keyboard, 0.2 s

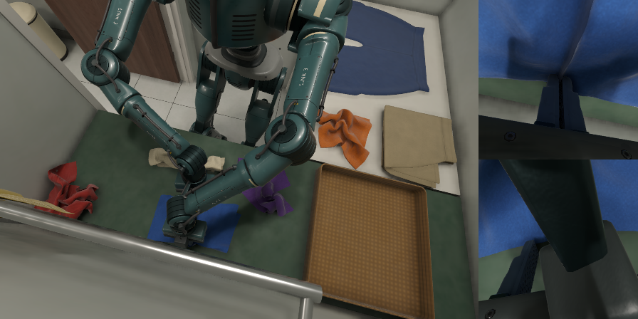R -101 726 135, -2 96 -29, -100 0 9, 48. L -123 731 6, -4 95 -31, 99 -1 -17, 2. Base. Camera 1530, 4 93 36, 100 -5 0

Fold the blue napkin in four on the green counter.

L> s1 x2
